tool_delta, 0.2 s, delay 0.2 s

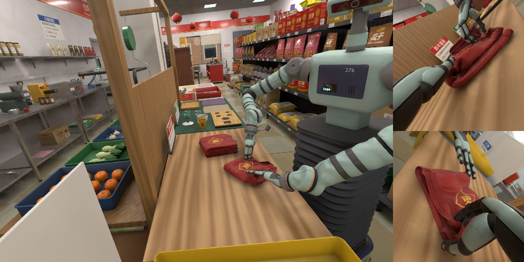R 218 491 817, -5 100 -2, -47 -4 -88, 40, tips 13 13 105, 18 66 105, 3 65 105. L 218 509 590, -22 93 28, 58 36 -73, 23, tips 46 -87 62, 22 -118 85, 4 -129 86. Base. Camera 1333, -4 37 93, 99 10 0

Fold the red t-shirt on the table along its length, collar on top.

R500500500500500500499t500500500i500501500m500500500 L499505522500500500499t500500500i500500499m500501500 B500500500
